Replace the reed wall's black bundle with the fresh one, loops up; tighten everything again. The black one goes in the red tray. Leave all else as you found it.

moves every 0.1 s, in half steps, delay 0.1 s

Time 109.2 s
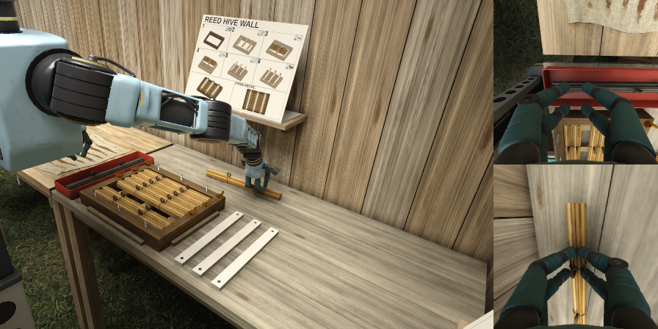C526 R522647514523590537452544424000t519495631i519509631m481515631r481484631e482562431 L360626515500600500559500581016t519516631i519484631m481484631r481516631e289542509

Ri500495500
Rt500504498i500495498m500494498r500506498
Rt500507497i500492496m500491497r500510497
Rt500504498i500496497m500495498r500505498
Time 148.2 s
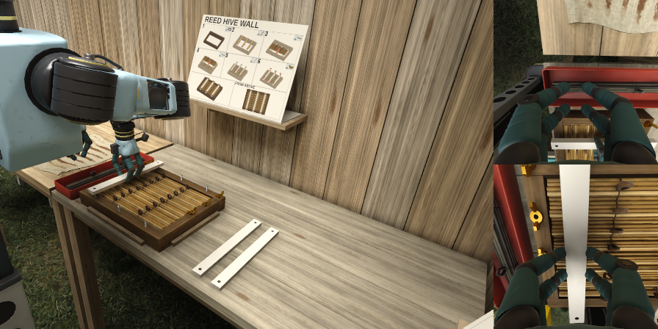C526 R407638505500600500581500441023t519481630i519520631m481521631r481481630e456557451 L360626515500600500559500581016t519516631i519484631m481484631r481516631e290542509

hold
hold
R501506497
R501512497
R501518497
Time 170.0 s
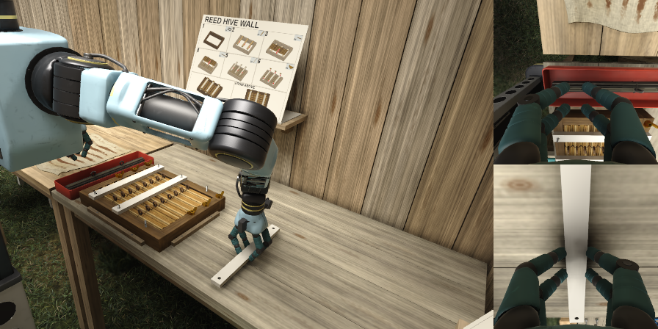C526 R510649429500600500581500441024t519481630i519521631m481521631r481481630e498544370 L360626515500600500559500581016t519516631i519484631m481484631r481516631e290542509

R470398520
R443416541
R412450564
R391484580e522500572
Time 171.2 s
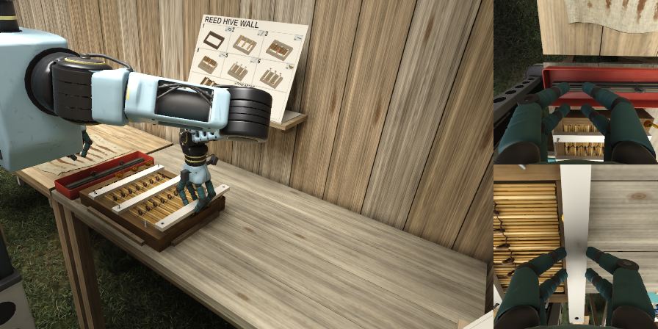C526 R467635462501600499581499441023t519481630i519521631m481521631r481481630e499547403 L360626515500600500559500581016t519516631i519484631m481484631r481516631e290542509

R472500519501502502500
hold
hold
R500500496
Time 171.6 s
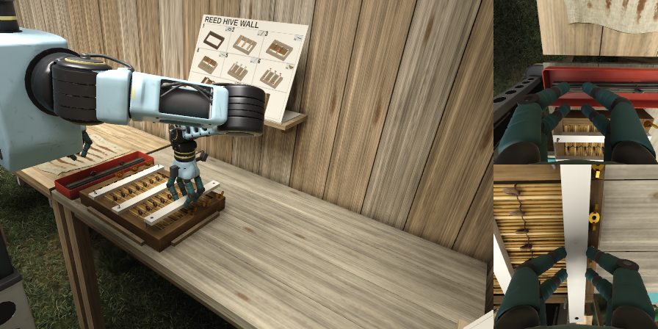C526 R462635466500600499580500441023t519481630i519521631m481521631r481481630e499547407 L360626515500600500559500581016t519516631i519484631m481484631r481516631e290542509

hold
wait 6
R501498497
hold
hold
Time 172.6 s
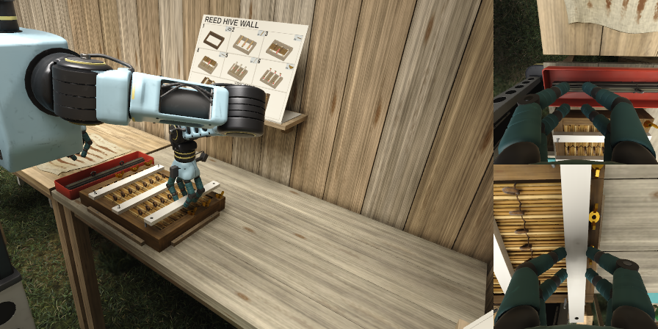C526 R462635465500600500580500441023t519481630i519521631m481521631r481481630e499547406 L360626515500600500559500581016t519516631i519484631m481484631r481516631e290542509

R487502505
R473504514500498500500
R467504519
R469502519
R480504513
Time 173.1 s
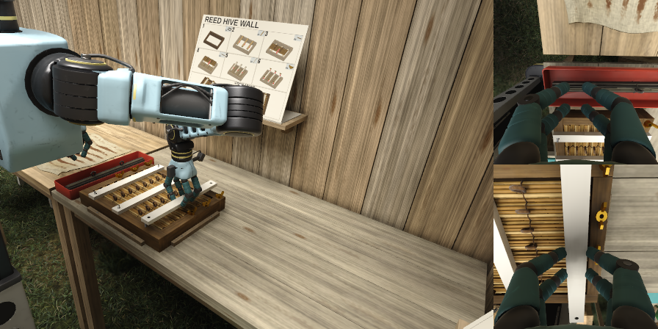C526 R458635468500600499581500441023t519481630i519521631m481521631r481481630e497548411 L360626515500600500559500581016t519516631i519484631m481484631r481516631e290542509

R488506507
R496508500
R499508498
R501510497t500519492i500469484
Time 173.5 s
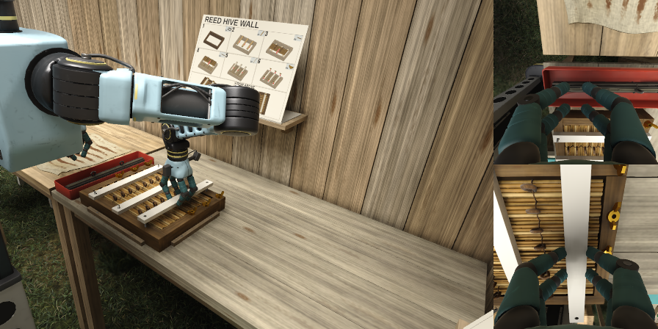C526 R456637469500600499581500441023t519481630i519521631m481521631r481481630e496549413 L360626515500600500559500581016t519516631i519484631m481484631r481516631e290542509

R501512497
hold
hold
R499502498
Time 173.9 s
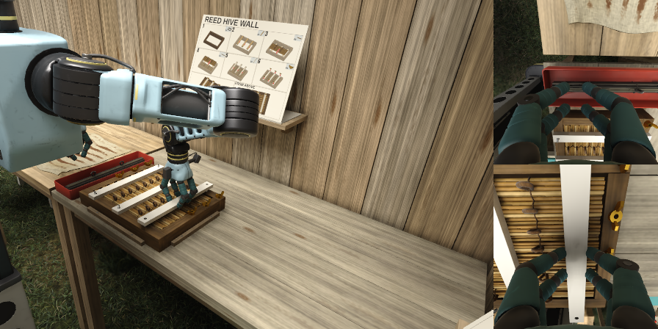C526 R456638469500600500581500441023t519481630i519521631m481521631r481481630e496550413 L360626515500600500559500581016t519516631i519484631m481484631r481516631e290542509

hold
R499500498
hold
R499502498
R501510497
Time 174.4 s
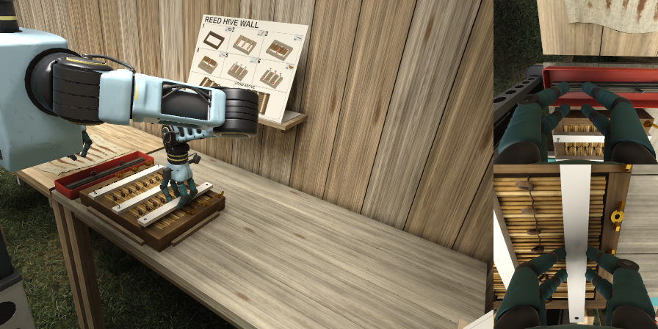C526 R456639469500600500581500441023t519481630i519521631m481521631r481481630e496550413 L360626515500600500559500581016t519516631i519484631m481484631r481516631e290542509

R501516497
R500518496
R499514498
R499510498
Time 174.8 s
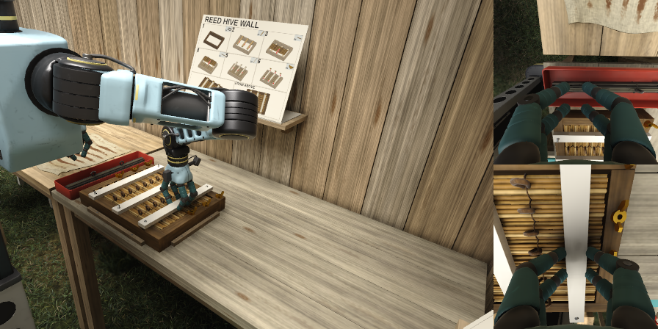C526 R456641469500600499581500441023t519481630i519521631m481521631r481481630e496552413 L360626515500600500559500581016t519516631i519484631m481484631r481516631e290542509

hold
hold
hold
R501500497t500514495i500476489m500476489r500523490 L520500496500504500500
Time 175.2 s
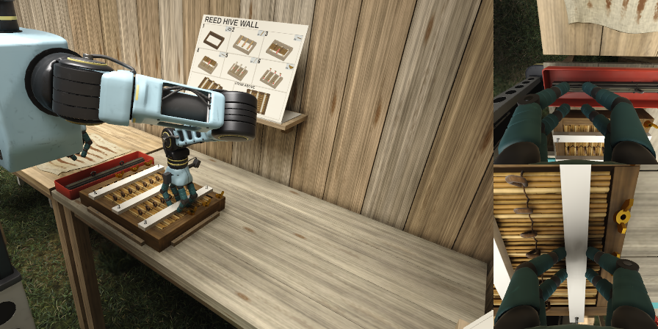C526 R456642469500600500581500441023t519481630i519521630m481521631r481481630e495552414 L360626515500600500559500581016t519516631i519484631m481484631r481516631e290542509

Rt500505499i500491498m500491498r500508498 L544502493500512500500
R501500497t500499500i500501500m500501500r500499500 L564504493500540500500
R501498497t500497500i500503500m500503500r500497500 L571504492500570500500e566520549
R501482497t500497500i500504500m500504500r500497500 L573504493500592500500
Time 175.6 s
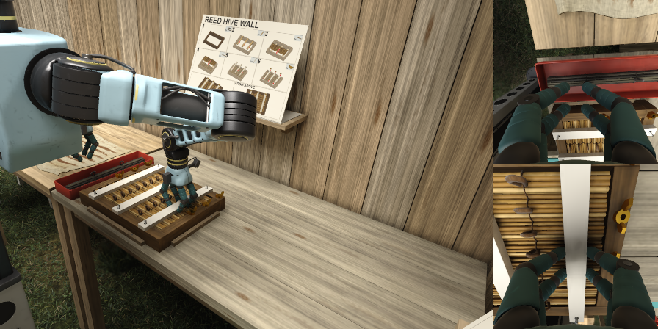C526 R456642469500600500581500441028t519479631i519523631m481523631r481479631e495552414 L369627515499600500573501568016t519516631i519484631m481484631r481516631e297546515

R501468497 L571504492502594499500
R498468496i500501500m500501500 L551502494501568497500
Rt500498500m500501500r500498500 L524500494501536497500
Rt500498500i500501500r500497500
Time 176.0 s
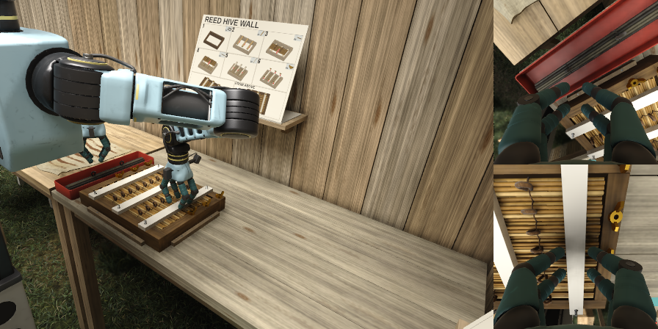C526 R456638469500600500581500441032t519477631i519525631m481525631r481477631e496550413 L378628514500600500595500531016t519516631i519484631m481484631r481516631e306548520

R499498498t500498500
L499500498500500500500
Rt500499500
hold
